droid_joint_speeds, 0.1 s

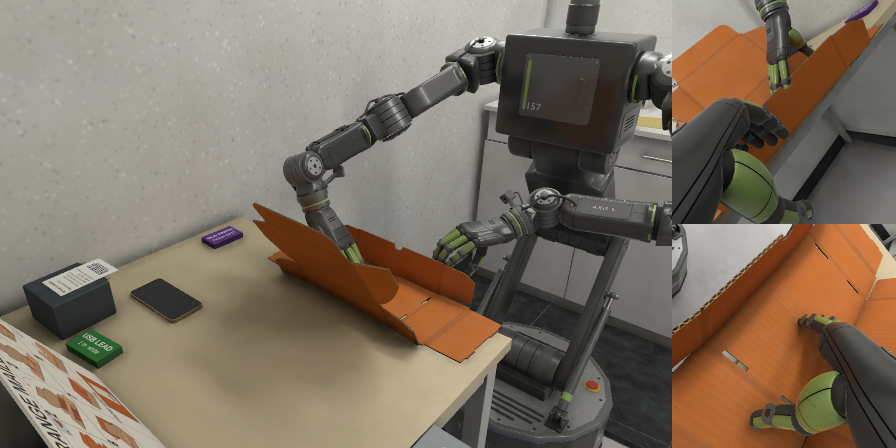R joints 68 17 -53 27 78 -83 -92, 607 -232 817, 4 -23 -97, -6 97 -24, 96, tips 24 14 126, 23 135 106, 3 151 104, -18 134 107, -38 123 85. L joints 45 33 -85 113 -12 -47 71, 441 -28 823, 39 -28 -88, -71 51 -48, 68, tips 15 -5 124, 21 -88 125, 4 -88 125, -13 -94 122, -27 -90 109. Torso joints 416. Base. Camera 1305 448 1402, -65 -62 -44, -68 73 -2

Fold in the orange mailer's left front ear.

[0.00, 0.01, 0.00, 0.02, 0.00, 0.00, 0.01, 0.00, 0.000, 0.000, 0.000, 0.000, 0.000, 0.000, 0.000, 0.000, 0.000, 0.016, 0.008, -0.003, 0.000, 0.000, 0.000, 0.50, 0.07, 0.15, 0.54, 1.08, -1.07, -0.07, 0.30, 0.000, 0.000, 0.000, 0.000, 0.000, 0.000, 0.000, 0.000, 0.000, 0.000, 0.000, 0.000, 0.000, 0.000, 0.000, -0.001, 0.000, 0.000, 0.00]
